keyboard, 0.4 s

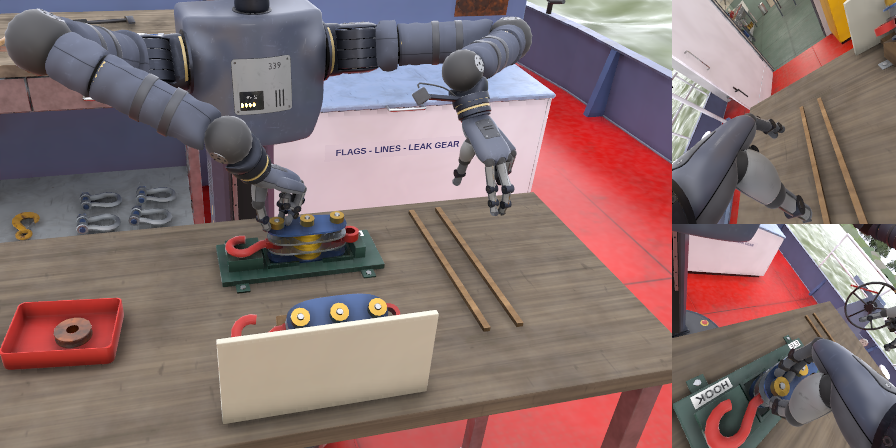R -82 641 1011, 0 100 0, 73 0 68, 26, tips 15 25 124, 24 66 126, 6 66 125, -11 43 55, -22 42 51. L 279 591 1043, 1 100 -2, -48 2 88, 96, tips 16 12 123, 24 -106 124, 7 -106 126, -10 -40 66, -21 -39 60. Base. Camera 734, 2 54 84, 100 -4 0

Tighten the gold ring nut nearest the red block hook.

R> q45 z6 thumb 0 1 0 index 0 1 0 middle 0 2 0 ring 0 -2 7 little 0 -2 7
